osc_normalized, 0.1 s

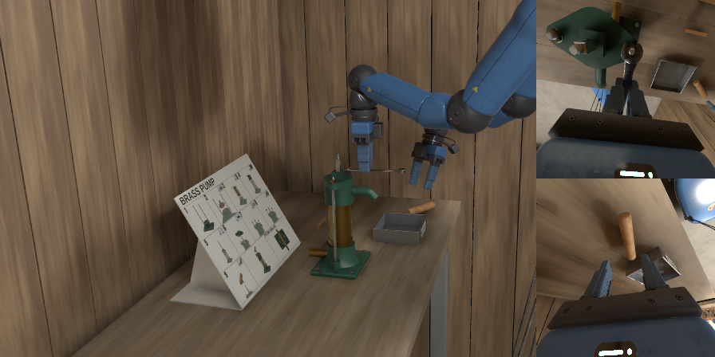R 459 -437 884, 21 31 -93, -82 57 0, 51. L 536 -56 1038, 0 1 -100, -1 -100 -1, 13. Base. Camera 126 1576 1497, 37 -89 -27, -93 -37 -6

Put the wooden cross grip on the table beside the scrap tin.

[0.000, 0.000, 0.000, 0.000, 0.000, 0.000, -0.10, 0.000, -0.027, 0.006, 0.002, -0.003, 0.117, 0.99, 0.000, 0.000, 0.000]
